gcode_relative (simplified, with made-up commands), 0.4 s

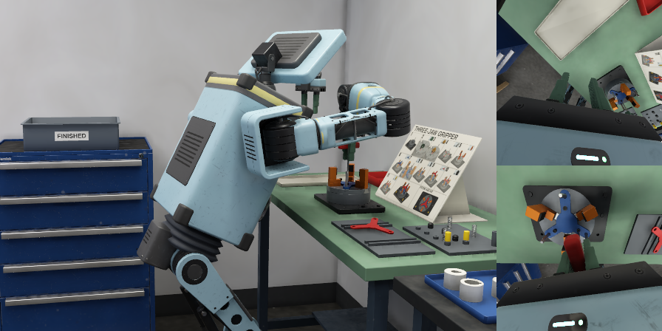R 429 12 176, 0 0 -100, 9 -100 0, 17. L 455 359 306, 0 0 -100, 49 -87 0, 38. Base. Camera -628 -1768 487, 36 92 -17, 93 -36 1

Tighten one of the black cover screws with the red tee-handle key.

T1 G91 G1 X0.6 Y1.3 Z0.0 A0.2 B0.0 C41.7 S0.0
